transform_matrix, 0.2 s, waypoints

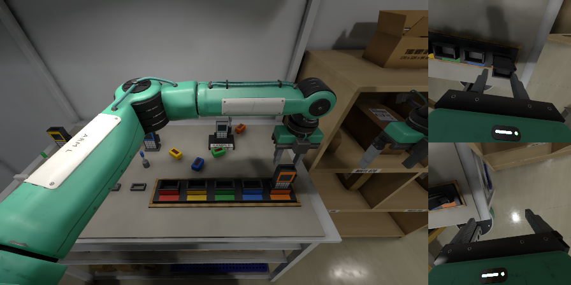R 470 -431 218, 0 0 -100, 7 -100 0, 110. L 498 -189 176, 0 0 -100, 8 -100 0, 50. Base. Camera 138 2 570, 74 5 -68, 7 -100 0
right matrix: 0.997 0.074 0.002 0.470 0.074 -0.997 -0.002 -0.431 0.002 0.002 -1.000 0.218; gripper: 0.110
left matrix: 0.997 0.076 -0.002 0.498 0.076 -0.997 -0.004 -0.189 -0.003 0.004 -1.000 0.176; gripper: 0.050
base: 0.000 0.000 0.000

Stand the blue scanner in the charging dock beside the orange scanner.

right matrix: 0.997 0.074 0.001 0.470 0.074 -0.997 -0.004 -0.431 0.001 0.004 -1.000 0.218
left matrix: 0.997 0.076 -0.004 0.512 0.076 -0.997 -0.005 -0.150 -0.004 0.004 -1.000 0.184; gripper: 0.066
